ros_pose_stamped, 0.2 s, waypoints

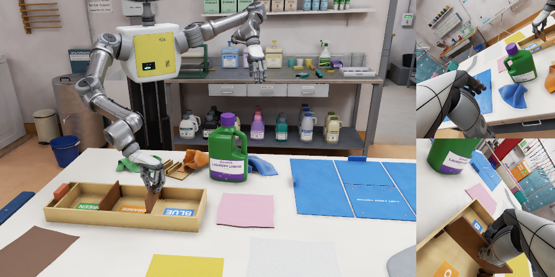R 843 -290 105, 21 -10 -97, 53 85 2, 2, tips 17 41 134, 25 60 135, 6 59 135, -11 47 60. L 542 337 364, 0 0 -100, -97 26 0, 104, tips 9 10 133, 25 -112 135, 7 -113 135, -11 -113 131. Base. Camera 1878 -572 746, -82 40 -40, 45 89 -4
right_pose: {position: {x: 0.8433, y: -0.2899, z: 0.1045}, orientation: {x: 0.277, y: 0.954, z: -0.022, w: 0.114}}
right_gripper: {position: 0.0016}
right_thumb: {thumb_x: 0.0170, thumb_y: 0.0415, thumb_z: 0.1344}
right_index: {index_x: 0.0253, index_y: 0.0596, index_z: 0.1355}
right_middle: {middle_x: 0.0063, middle_y: 0.0589, middle_z: 0.1354}
right_ring: {ring_x: -0.0110, ring_y: 0.0466, ring_z: 0.0602}
left_pose: {position: {x: 0.5421, y: 0.3369, z: 0.3643}, orientation: {x: -0.609, y: 0.793, z: 0.000, w: 0.001}}
left_gripper: {position: 0.1037}
left_thumb: {thumb_x: 0.0088, thumb_y: 0.0099, thumb_z: 0.1331}
left_index: {index_x: 0.0249, index_y: -0.1125, index_z: 0.1348}
left_middle: {middle_x: 0.0065, middle_y: -0.1126, middle_z: 0.1353}
left_ring: {ring_x: -0.0113, ring_y: -0.1132, ring_z: 0.1313}
base: {forward: 0.0000, left: 0.0000, turn_left: 0.000}

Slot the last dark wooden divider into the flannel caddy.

right_pose: {position: {x: 0.8411, y: -0.2885, z: 0.0882}, orientation: {x: 0.277, y: 0.952, z: -0.026, w: 0.127}}
right_gripper: {position: 0.0000}
right_thumb: {thumb_x: 0.0150, thumb_y: 0.0534, thumb_z: 0.1303}
right_index: {index_x: 0.0245, index_y: 0.0531, index_z: 0.1330}
right_middle: {middle_x: 0.0068, middle_y: 0.0532, middle_z: 0.1327}
right_ring: {ring_x: -0.0109, ring_y: 0.0460, ring_z: 0.0604}
left_pose: {position: {x: 0.5424, y: 0.3368, z: 0.3642}, orientation: {x: -0.609, y: 0.793, z: 0.001, w: 0.001}}
left_middle: {middle_x: 0.0065, middle_y: -0.1125, middle_z: 0.1353}
base: {forward: 0.0000, left: -0.0001, turn_left: 0.000}
